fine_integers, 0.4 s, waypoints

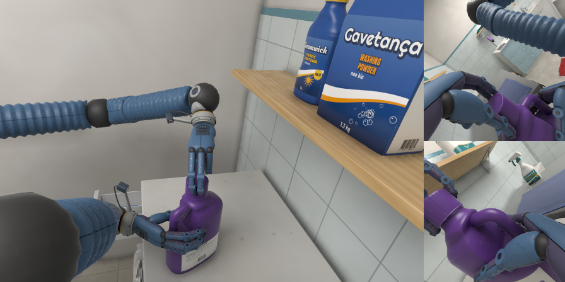R 763 8 152, 96 28 -1, 28 -96 -7, 83, tips 9 7 147, 24 103 142, 6 107 142, -10 109 137. L 772 0 271, -2 -31 -95, 24 92 -31, 55, tips 14 -10 146, 23 -79 143, 5 -79 144, -10 -36 57. Camera 646 -496 675, 26 84 -48, 96 -25 8
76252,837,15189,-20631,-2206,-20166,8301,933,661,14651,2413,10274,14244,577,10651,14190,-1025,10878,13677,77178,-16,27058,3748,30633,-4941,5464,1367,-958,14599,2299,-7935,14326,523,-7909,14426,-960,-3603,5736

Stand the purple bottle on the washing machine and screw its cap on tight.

76221,786,15202,-20582,-2163,-20149,6789,1562,5917,14174,2086,6312,13888,596,8286,14033,-1051,9812,13812,77286,-281,26855,9381,30041,-5096,3937,1788,-5918,14155,2030,-4634,13351,508,-4926,13330,-913,-3540,5782
